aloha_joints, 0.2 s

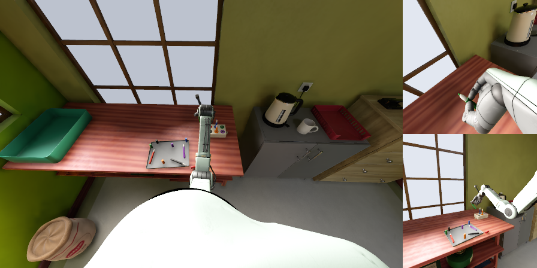R joints 22 28 91 3 -78 73, 763 -213 992, 58 44 -69, 27 -90 -34, 0, tips 22 43 129, 24 68 131, 8 54 78, -14 51 69. Torso joints 676. Camera 102 -23 1650, 59 -19 -79, -30 -95 0
[0.382, 0.490, 1.582, 0.052, -1.365, 1.280, 0.00, 0.022, 0.043, 0.129, 0.024, 0.068, 0.131, 0.008, 0.054, 0.078, -0.014, 0.051, 0.069, 0.676]

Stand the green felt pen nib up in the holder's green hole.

[0.487, 0.477, 1.556, 0.197, -1.222, 1.192, 0.00, 0.022, 0.046, 0.127, 0.025, 0.064, 0.128, 0.008, 0.053, 0.078, -0.014, 0.051, 0.069, 0.676]
